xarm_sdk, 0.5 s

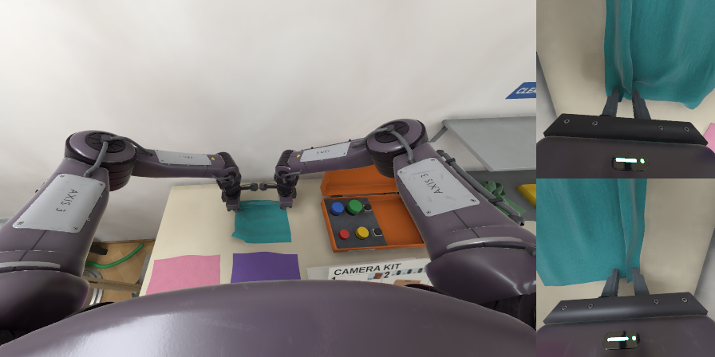R 494 -89 14, 0 0 -100, 100 1 0, 23. L 492 116 14, 0 0 -100, -100 -1 0, 24. Base. Head -3 54. Camera 129 -3 734, 58 -3 -81, -5 -100 0
right.set_servo_cartesian([494.2, -88.9, 14.2, 179.8, 0.0, 90.5])
right.set_gripper_position(180)
left.set_servo_cartesian([492.0, 115.5, 14.0, 180.0, -0.1, -89.7])
left.set_gripper_position(184)
base.move(0.0, 0.0, 0.0)
head.move(-2.9, 54.4)

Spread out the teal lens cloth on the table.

right.set_servo_cartesian([503.2, -88.5, 12.3, 179.8, 0.1, 90.4])
right.set_gripper_position(282)
left.set_servo_cartesian([500.7, 115.8, 11.1, 180.0, -0.1, -89.5])
left.set_gripper_position(277)
base.move(0.1, 0.0, 0.0)
head.move(-2.8, 54.4)
